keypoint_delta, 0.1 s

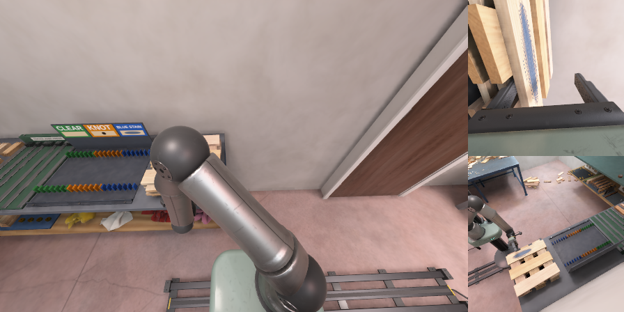R -187 600 417, -5 17 98, -1 -98 17, 96. Base. Camera 739, 0 74 67, 100 0 0

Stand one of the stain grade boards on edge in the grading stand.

R499500501500500500500500500 B500500500
